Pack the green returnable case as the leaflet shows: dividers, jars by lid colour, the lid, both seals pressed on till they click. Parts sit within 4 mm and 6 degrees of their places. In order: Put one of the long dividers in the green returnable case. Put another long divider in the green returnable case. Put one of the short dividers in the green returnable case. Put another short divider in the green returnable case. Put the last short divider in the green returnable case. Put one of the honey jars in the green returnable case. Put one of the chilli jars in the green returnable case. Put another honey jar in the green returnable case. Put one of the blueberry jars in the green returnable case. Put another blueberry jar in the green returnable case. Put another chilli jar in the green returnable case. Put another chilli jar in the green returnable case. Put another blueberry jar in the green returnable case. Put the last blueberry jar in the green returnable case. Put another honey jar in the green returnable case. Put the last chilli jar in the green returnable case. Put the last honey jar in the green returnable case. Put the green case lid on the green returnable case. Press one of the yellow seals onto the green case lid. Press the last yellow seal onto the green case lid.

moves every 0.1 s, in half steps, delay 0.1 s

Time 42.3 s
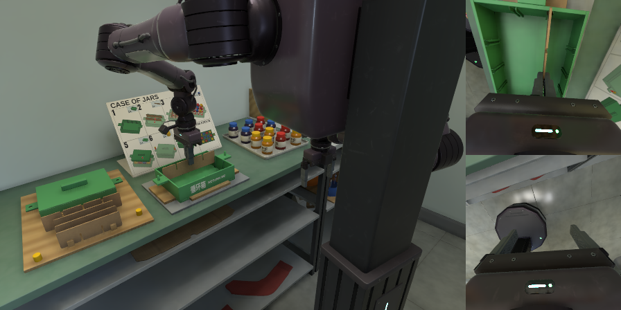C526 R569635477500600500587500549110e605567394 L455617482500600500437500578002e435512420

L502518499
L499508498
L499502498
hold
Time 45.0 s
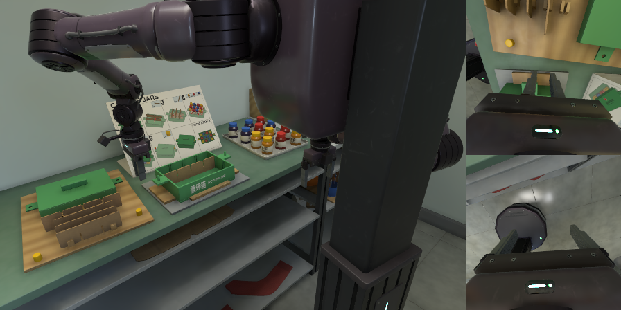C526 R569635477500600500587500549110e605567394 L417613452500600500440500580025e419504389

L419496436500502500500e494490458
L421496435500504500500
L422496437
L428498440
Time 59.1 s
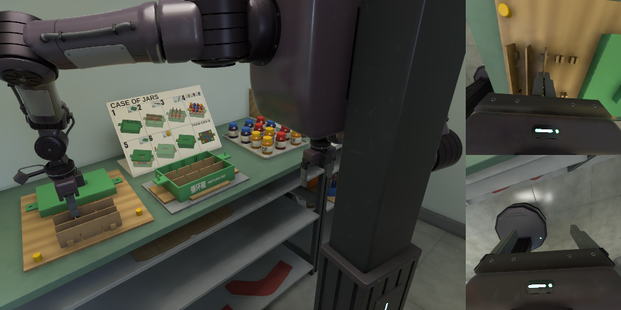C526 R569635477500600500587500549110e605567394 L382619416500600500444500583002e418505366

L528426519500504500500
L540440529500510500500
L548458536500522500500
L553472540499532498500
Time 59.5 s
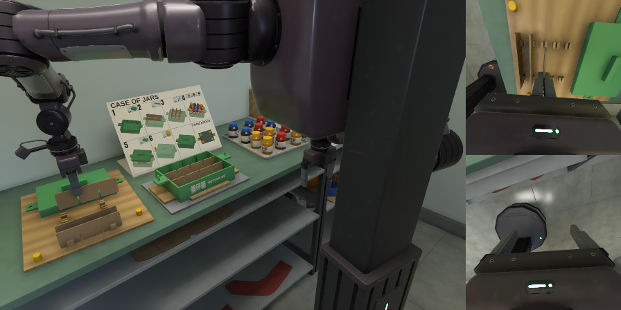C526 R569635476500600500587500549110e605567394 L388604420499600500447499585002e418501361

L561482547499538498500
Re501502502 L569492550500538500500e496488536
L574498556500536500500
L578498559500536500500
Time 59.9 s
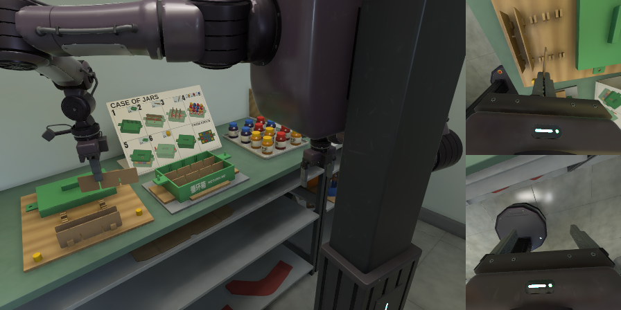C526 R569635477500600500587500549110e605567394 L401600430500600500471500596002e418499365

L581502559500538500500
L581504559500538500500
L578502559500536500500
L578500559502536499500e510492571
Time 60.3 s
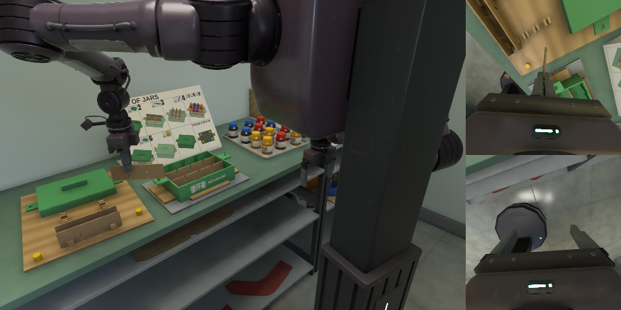C526 R569635477500600500587500549110e605567394 L418600444500600499500501600002e418498378

L579502560502538499500e514494574
L579502560500538500500
L580502558500536500500
L579500560500536500500
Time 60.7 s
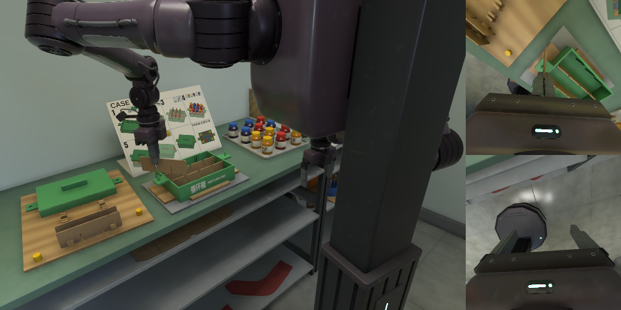C526 R569635477500600500587500549110e605567394 L435601457500600499529501596002e421497394

L578502559500538500500
L578502559502538499500e540498576
L578502559502536499500
L575502558501536502500
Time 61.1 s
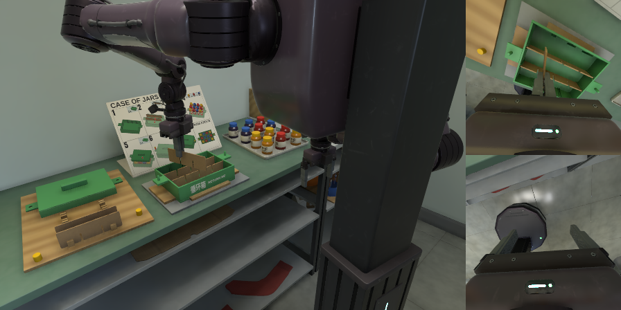C526 R569635477500600500587500549110e605567394 L452602471500600499555500583002e428498410

L569504550501536502500
L558508542502534499500
L541516531502520499500
L525520518500506500500
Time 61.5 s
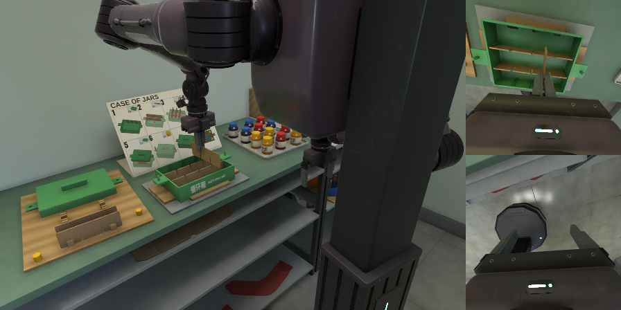C526 R569635477500600500587500549110e605567394 L467604482500600500576500565002e438499424

L513514507
L504504500
hold
hold
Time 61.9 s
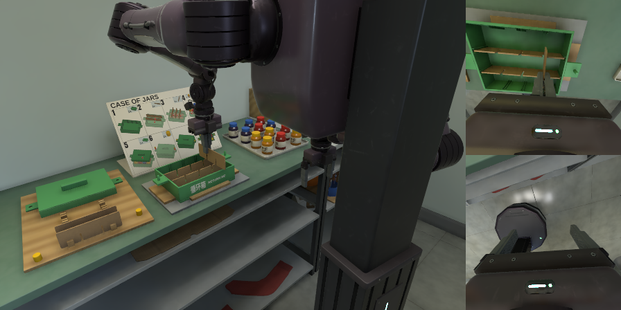C526 R569635477500600500587500549110e605567394 L471607485500600500578501563002e442501428

hold
hold
L498498496
hold
hold
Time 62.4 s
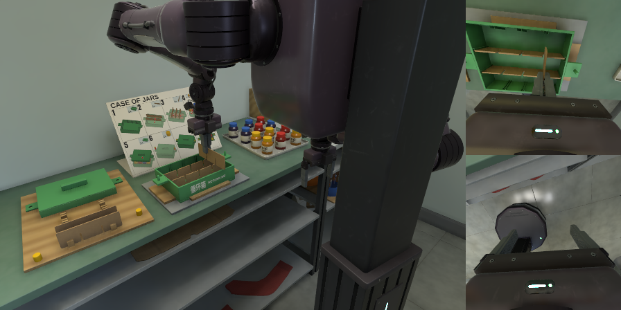C526 R569635477500600500587500549110e605567394 L471607485500600500578500563002e441501427

hold
L495480494
L486464487500498500500
L471466475500488500500
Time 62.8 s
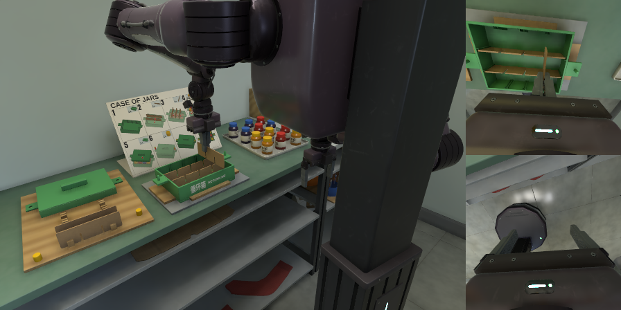C526 R569635477500600500587500549110e605567394 L470604484500600500577500563002e440500427

L453478461500474500500
L437492449500466500500e456492446
L429502442500464500500e454496438
L426506440500464500500e456500433
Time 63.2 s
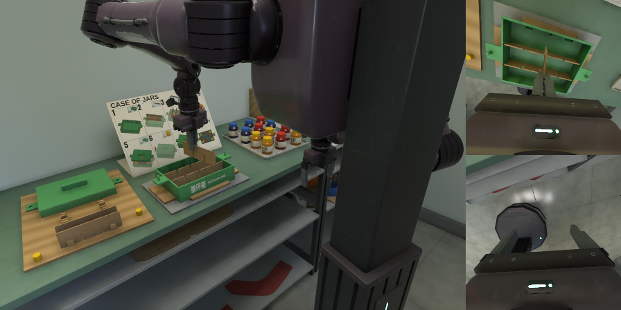C526 R569635477500600500587500549110e605567394 L458600475500600500563500578002e432497417

L426506437500464500500
L427506439500464500500
L427506441500464500500
L426506440498464501500
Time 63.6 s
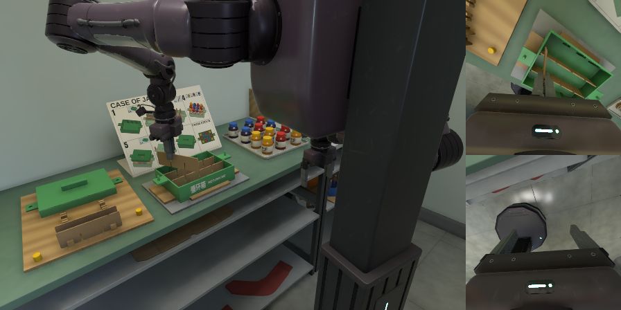C526 R569635477500600500587500549110e605567394 L441602462500600500539500592002e423497401

L427506439498464501500
L428506440500464500500
L427506441501464502500e488500438
L426504440501464502500e493498443
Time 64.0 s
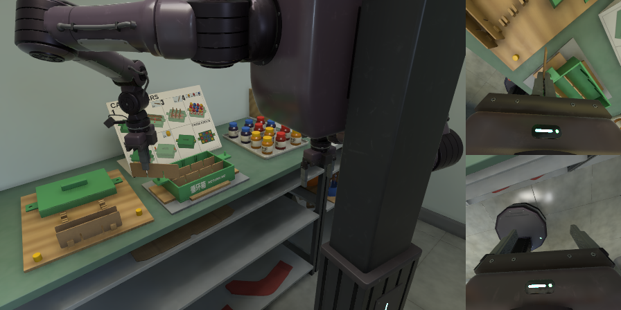C526 R569635477500600500587500549110e605567394 L424604449500600500512500599002e419499386

L427504441500464500500
L428506440500464500500
L428506440500464500500
L428504440500464500500
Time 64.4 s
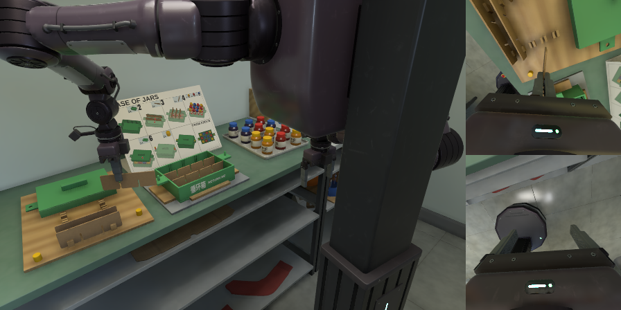C526 R569635477500600500587500549110e605567395 L407605436500600500483500599002e417500373

L429504442498464501500
L436508446499464503500
L441510452501464502500
L446516456500470500500
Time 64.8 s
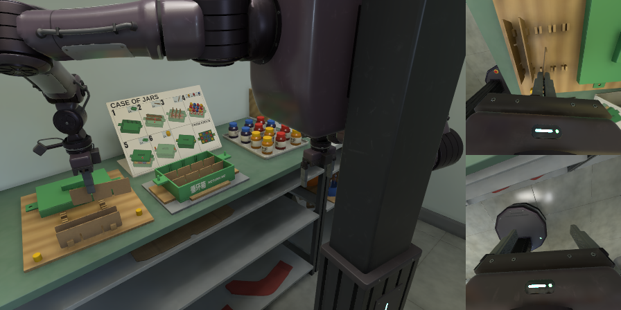C526 R569635477500600500587500549110e605567395 L392607423500600500456500590002e418501364

L455524461500476500500
L468530474
L483530484
L496518493
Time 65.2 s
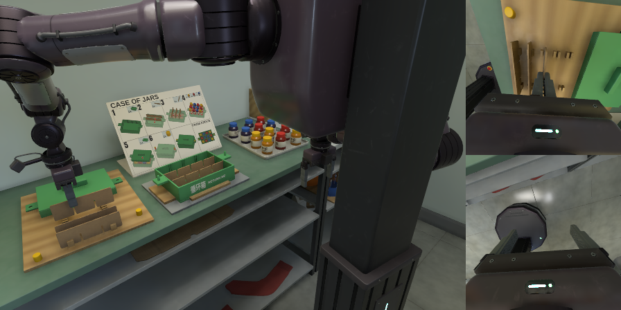C526 R569635477500600500587500549110e605567395 L382613416500600500444500583002e418504364

L502504499
hold
L504496498500498500500
hold
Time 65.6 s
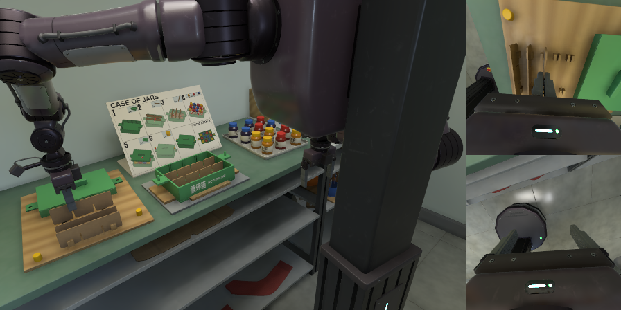C526 R569635477500600500587500549110e605567395 L382615416500600500444500583002e418505364

L503498501
L503500501
L504510500
L504522498e498504517
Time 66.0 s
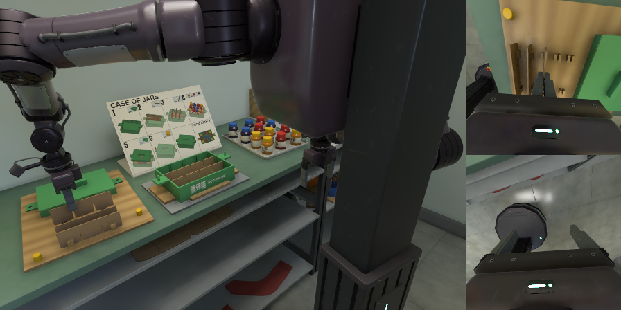C526 R569635477500600500587500549110e605567395 L382616416500600500444500583002e418505365

L502524499
L503520501
L504522498
L504532498
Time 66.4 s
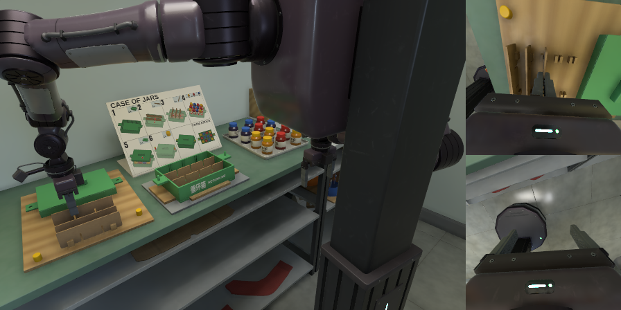C526 R569635476500600500587500549110e605567395 L382619416499600500444500583002e418505367

L499524498
hold
hold
L504496498500500500500
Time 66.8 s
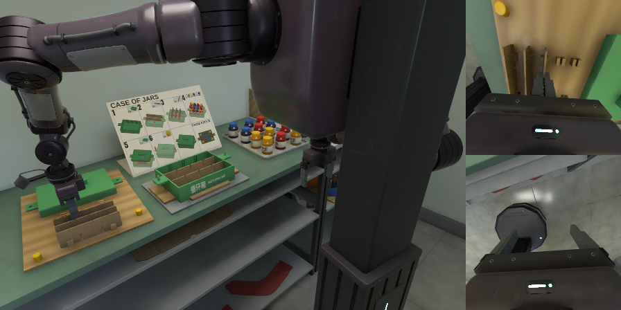C526 R569635477500600500587500549110e605567395 L382624416500600500443500582002e418507369

hold
hold
hold
L503498501500500500515
hold
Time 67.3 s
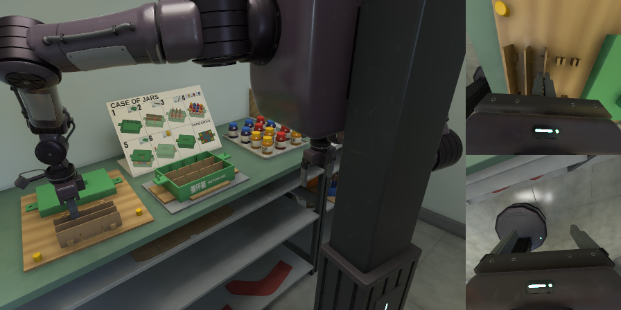C526 R569635477500600500587500549110e605567394 L382623416501600500443501582002e418507369

hold
hold
hold
L504496498
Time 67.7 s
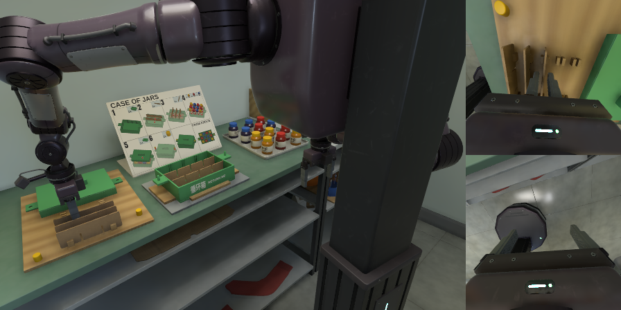C526 R569635477500600500587500549110e605567394 L382624416501600500443501582017e418507369

hold
L509498504501500502500
L518500513
L524500517
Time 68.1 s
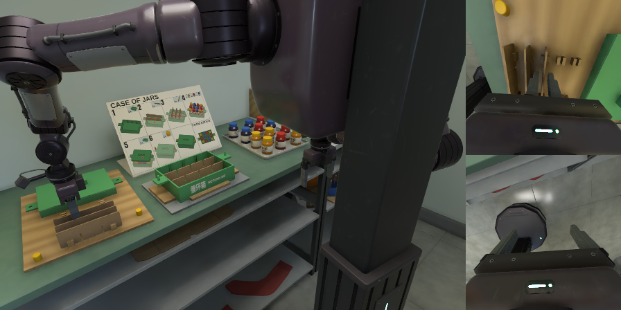C526 R569635477500600500587500549110e605567394 L383623416500600500443500582017e418507369

L526500516
L518498509
hold
hold
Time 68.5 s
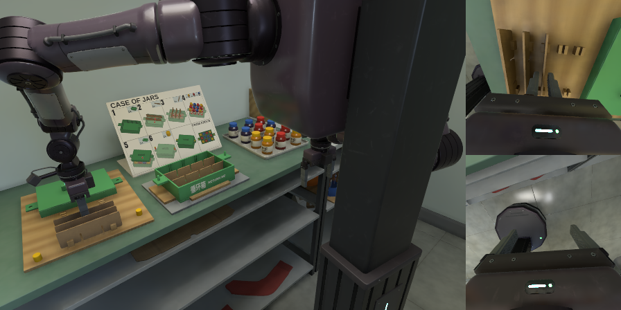C526 R569635477500600500587500549110e605567394 L387624419500600500443500582017e418507369

L502498499501502502483
hold
L504498498500500500500
hold
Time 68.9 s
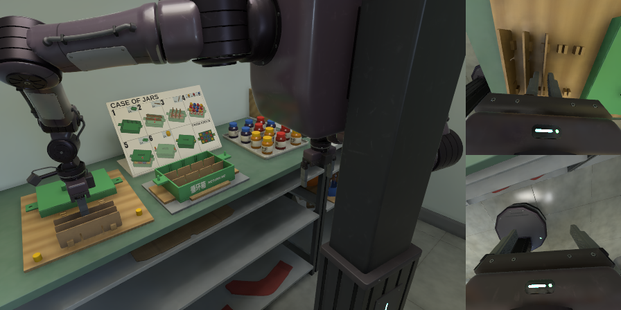C526 R569635477500600500587500549110e605567394 L387624419499600500444499583017e418507369

hold
L503498501
hold
hold
hold
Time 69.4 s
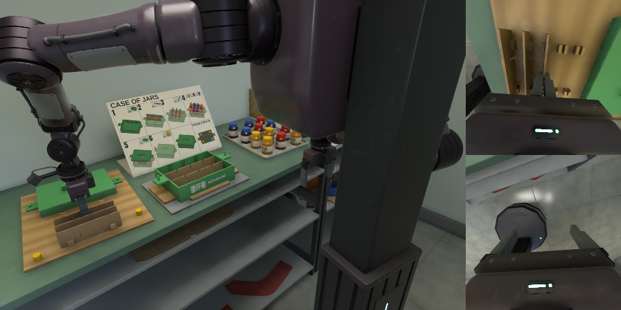C526 R569635477500600500587500549110e605567394 L387624419500600500444500583002e418507369

hold
hold
L504498500
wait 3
L502478499
L504454500
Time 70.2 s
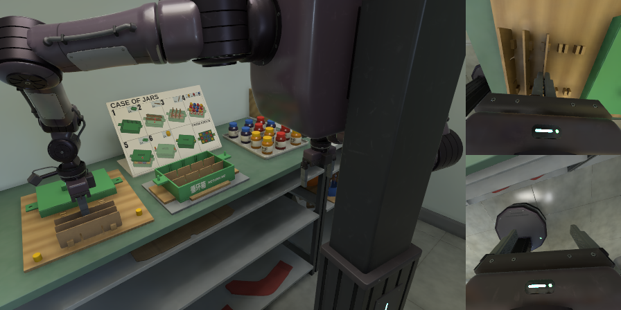C526 R569635477500600500587500549110e605567394 L387624419500600500444500583002e418507369

L509432504
L516422510
L528428519500504500500
L537440528500510500500
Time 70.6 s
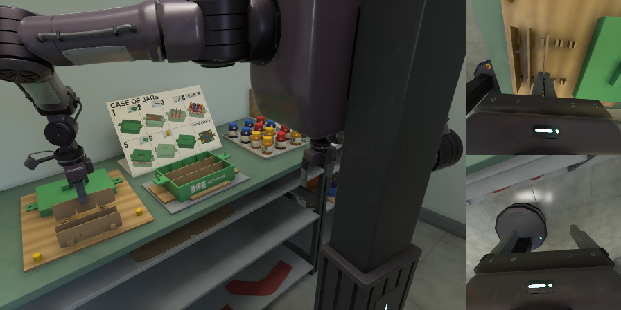C526 R569635476500600500587500549110e605567394 L389611421499600501444499583002e418503363

L545456535497522499500
L552472538497532499500e497486524
L558484542500536500500e497484529
L562490546500538500500e497494533
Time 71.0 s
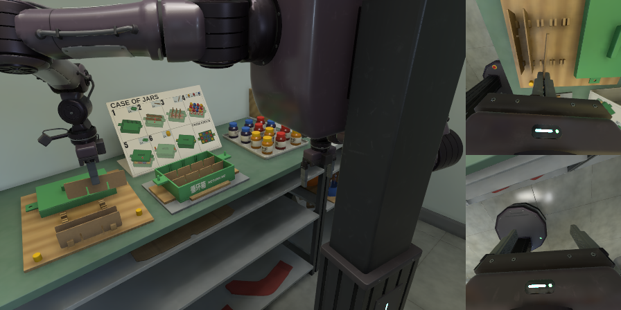C526 R569635477500600500587500549110e605567395 L398601428500600500458500591002e418500364

L568496553500538500500e498496548
L574500556500536500500
L575502558500536500500
L574504556500538500500
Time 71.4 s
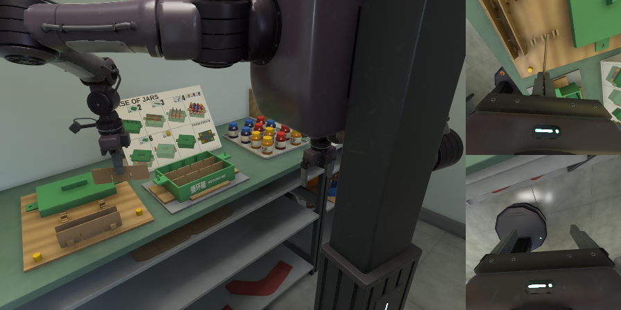C526 R569635477500600500587500549110e605567395 L413600440499600500485500599002e417498373

L574502556502538499500
L574502556502536499500
L574502556500536500500e516498575
L574502556500538500500e519492576
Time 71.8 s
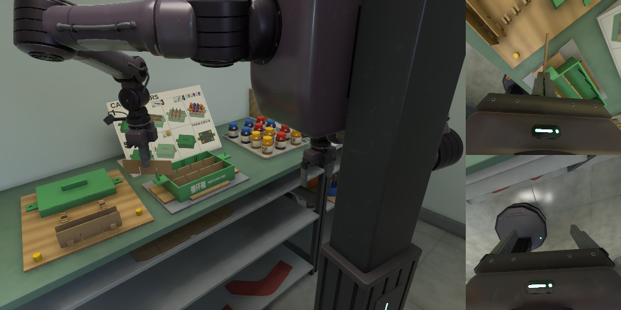C526 R569635477500600500587500549110e605567395 L429601452500600500514500599002e419499387

L574500556500536500500
L574502556500536500500
L574502556500538500500
L573502557500538500500
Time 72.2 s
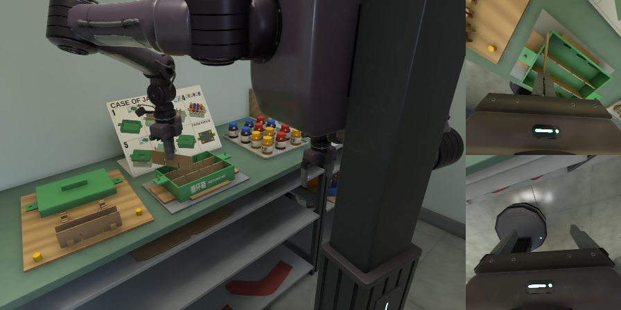C526 R569635477500600500587500549110e605566395 L445602465500600500542500591002e424498403

L573502557500536500500
L571502553500536500500
L562504546502536499500
L552508538502532499500e543498548
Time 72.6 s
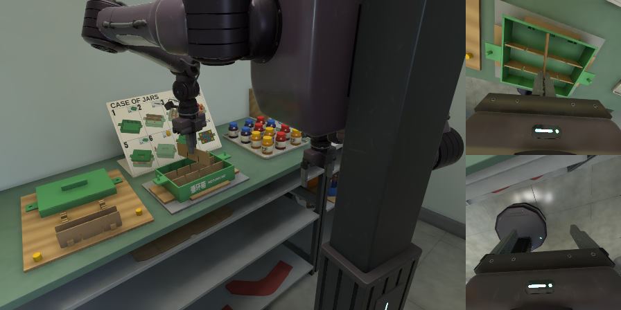C526 R569635477500600500587500549110e605566395 L461603478500600499566501575002e433499419

L539516527500520500500e536508540
L525520518e526518527
L513514507502502499500e512510514
hold
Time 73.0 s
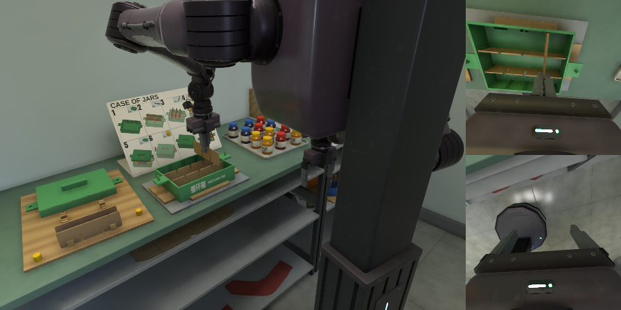C526 R569635477500600500587500549110e605567394 L470606485500600499577501563002e441501427

hold
L501500497
L502500499
L497510499
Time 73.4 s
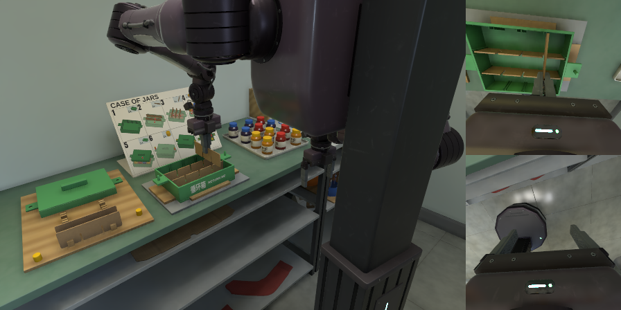C526 R569635477500600500587500549110e605566395 L471607485500600500578500563002e441501427

L495522498501498502500
L496534497
L500540496
L500544496
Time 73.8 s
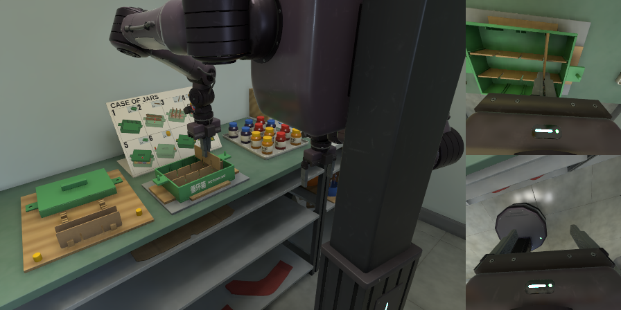C526 R569635477500600500587500549110e605566395 L470612486499600500577500563002e442504428

L499544498
L499534498
L501520497
L501508497
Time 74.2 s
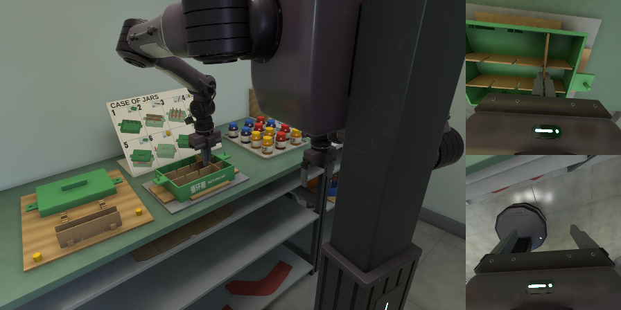C526 R569635477500600500587500549110e605566395 L470621485499600500577500563002e444510429

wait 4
L501500497500500500520
hold
hold
hold
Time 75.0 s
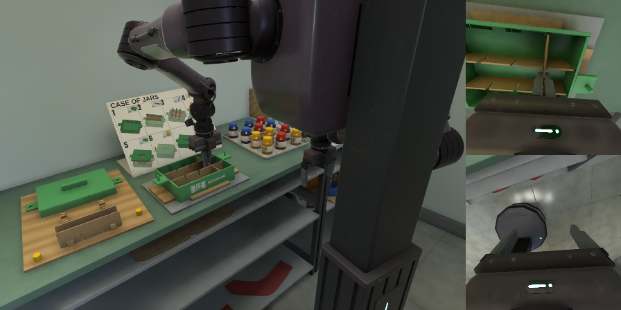C526 R569635477500600500587500549110e605566395 L470622485500600500577500563002e445511429

hold
hold
L500488500
L500468500
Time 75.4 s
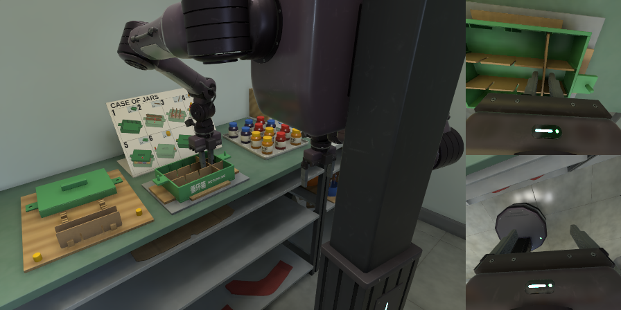C526 R569635477500600500587500549110e605566395 L470622485500600500577500563022e445511429

L496448493
L490432485
L476434476500494500503
L467450467500484500500
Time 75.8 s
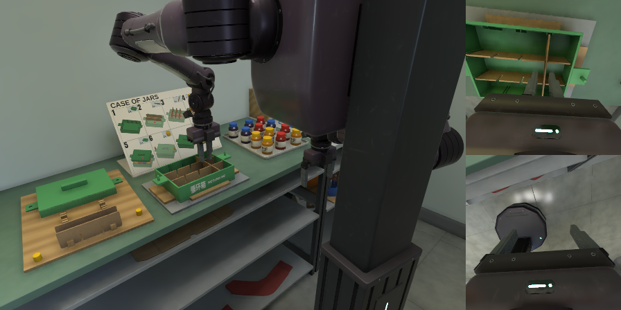C526 R569635477500600500587500549110e605566394 L469612484499600500577500563022e441504427

L460470458498476501500
Re500504504 L454484454500468500500e465488455
L448492448500464500500
L443500442500464500500
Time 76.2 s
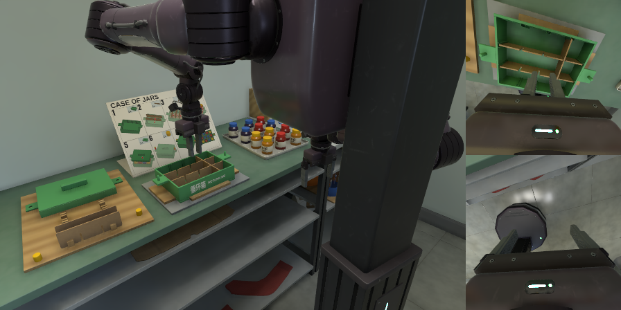C526 R569635477500600500587500548110e605566395 L460604476499600500565500576025e432500417

L438506438500464500500
L435508437499464498500
L435506437500464500500
L437506436500464500500
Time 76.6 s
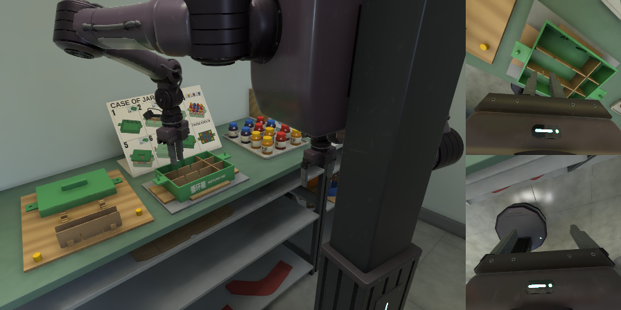C526 R569635477500600500587500549110e605566394 L446605463500600500541500591025e423500402

L438508438500464500500e480498436
L436508438500464500500
L436506438500464500500
L437506436498464501500
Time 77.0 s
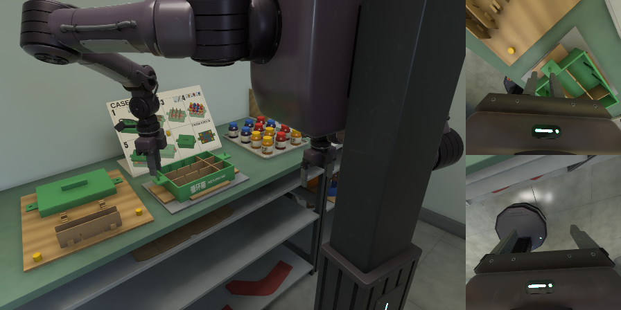C526 R569635477500600500587500549110e605567394 L431607449500600500514500599025e419501386

L438506438498466501500
L436506438500464500500
L438506438501464502500
L438506438501464502500
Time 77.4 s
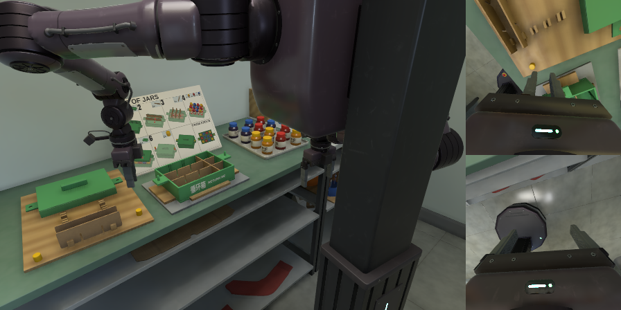C526 R569635477500600500587500549110e605567395 L417609435500600500486500599025e417502371

L438506438500464500500
L438506438500464500500
L441506443500466500500
L449504450500470500500
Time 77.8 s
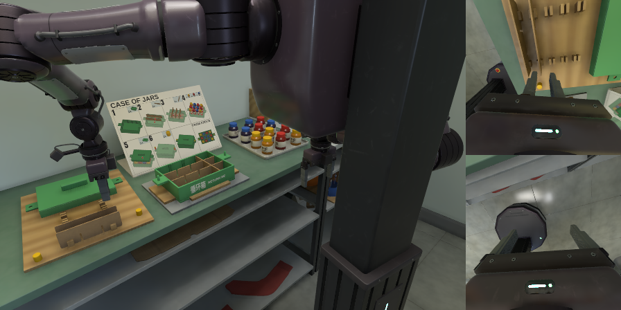C526 R569635477500600500587500549110e605567395 L402611421500600500459500591025e419503360

L462502461498478501500
L479500477499488503500
L492498489501494502500
L500498496
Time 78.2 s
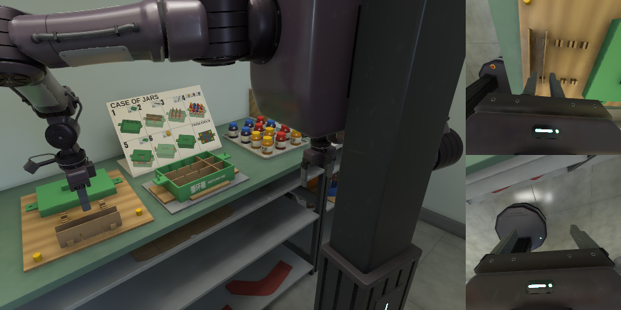C526 R569635477500600500587500549110e605567395 L393612413499600500444500583025e419503355

hold
hold
L502518499
L502538499
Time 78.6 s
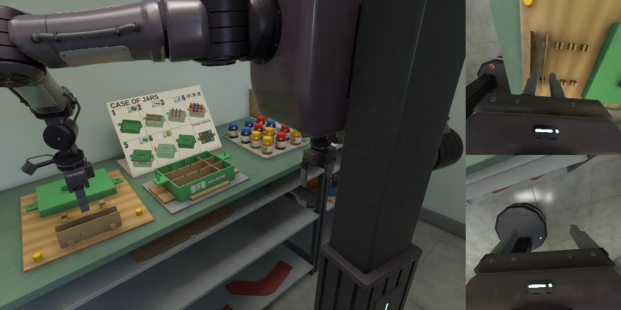C526 R569635477500600500587500549110e605567395 L392613412499600500443499582025e420503355

L501546497e492508531
L499544498500500500475
L500528500
L504512498
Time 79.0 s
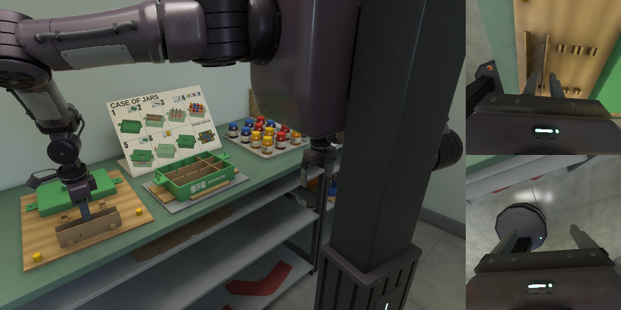C526 R569635477500600500587500549110e605567395 L392623412500600500443500582025e419505360

hold
hold
hold
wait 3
L504478498
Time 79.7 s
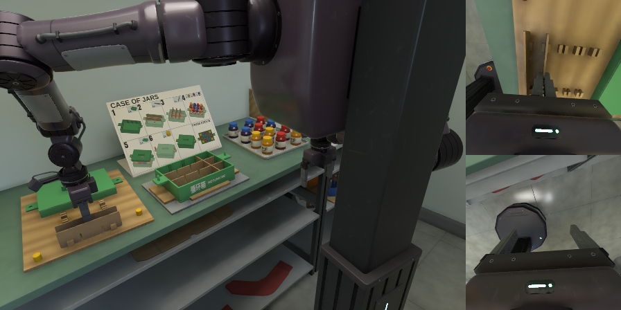C526 R569635477500600500587500549110e605567395 L392624412500600500443500582002e418506361

L504454500
L508434503
L514422509
L525426523498504501500
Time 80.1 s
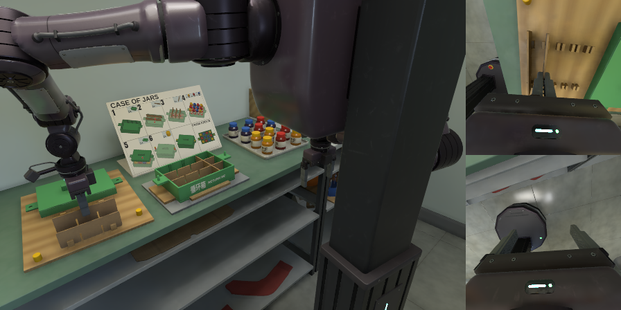C526 R569635477500600500587500549110e605567395 L393615413499600500443499582002e419504356

L537442532497512499500
L539460536499522498500
L540474538500532500500
L545484539500538500500
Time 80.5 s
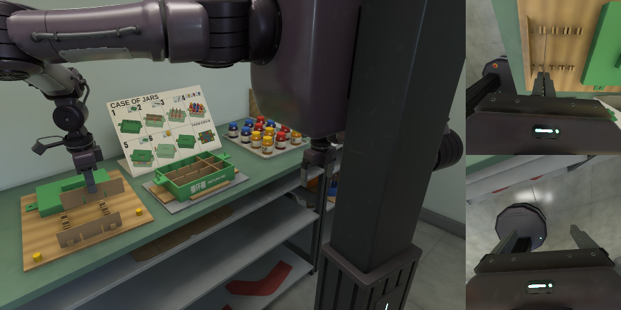C526 R569635477500600500587500549110e605567395 L399602419500600500451500587002e419501355

Re501502502 L549490542500538500500e493490538
L554496548500536500500
L557498554500536500500
L560502554500538500500
